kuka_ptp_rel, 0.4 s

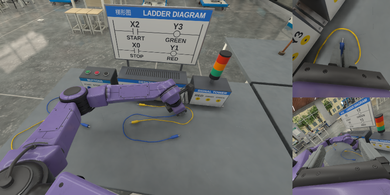R joints 145 119 75 132 130 73 -38, 341 -272 1169, 42 91 -7, 84 -42 -34, 94. L joints 75 30 98 99 47 78 -5, 540 -12 818, 29 -37 -88, -79 -61 0, 11. Torso joints 641. Base. Head 20 48. Camera 124 26 1355, 63 22 -75, 33 -94 0

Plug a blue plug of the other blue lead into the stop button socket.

L: PTP_REL {A1 2.96, A2 1.44, A3 1.07, A4 2.06, A5 1.17, A6 3.14, A7 0.80}
L: GRIP(0.0)
